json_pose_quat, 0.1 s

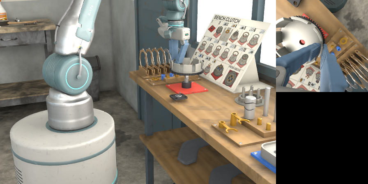R 533 107 95, 1 2 -100, -20 98 1, 6. Base. Camera -291 -1059 437, 46 83 -31, 87 -49 -3
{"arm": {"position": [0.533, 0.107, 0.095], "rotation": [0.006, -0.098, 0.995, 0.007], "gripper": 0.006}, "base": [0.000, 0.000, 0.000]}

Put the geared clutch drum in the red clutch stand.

{"arm": {"position": [0.533, 0.106, 0.096], "rotation": [0.010, -0.102, 0.995, -0.001], "gripper": 0.000}}
